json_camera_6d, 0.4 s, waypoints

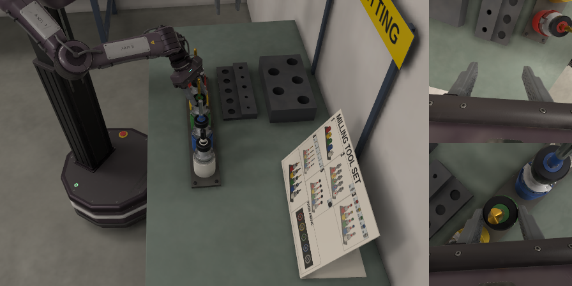R -57 -161 1439, 38 76 52, -57 64 -52, 49. L 48 -490 1505, 1 63 77, -94 26 -20, 65. Base. Camera 1174, -1 -63 -78
{"right": {"position": [-0.057, -0.161, 1.439], "rotation": [0.731, 0.095, -0.675, -0.565, 0.638, -0.523], "gripper": 0.049}, "left": {"position": [0.048, -0.490, 1.505], "rotation": [0.332, 0.728, -0.600, -0.943, 0.263, -0.202], "gripper": 0.065}, "base": [0.000, 0.000, 0.000]}

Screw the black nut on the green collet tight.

{"right": {"position": [-0.053, -0.161, 1.440], "rotation": [0.287, 0.356, -0.890, -0.945, 0.255, -0.203], "gripper": 0.064}, "left": {"position": [0.049, -0.489, 1.505], "rotation": [0.332, 0.729, -0.599, -0.943, 0.263, -0.202], "gripper": 0.065}, "base": [0.000, 0.000, 0.000]}
